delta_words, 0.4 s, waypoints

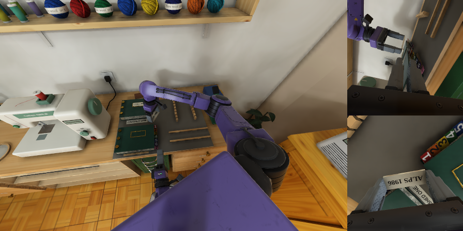R -122 581 429, 0 100 0, -38 0 -92, 79. L -69 598 198, -13 0 99, 10 99 1, 13. Base. Head -31 54. Camera 1425, 0 81 59, 100 0 0

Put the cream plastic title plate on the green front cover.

R left 33 up 26 near 43 cw 29 close 8 L right 0 tipaway 0 B500500500
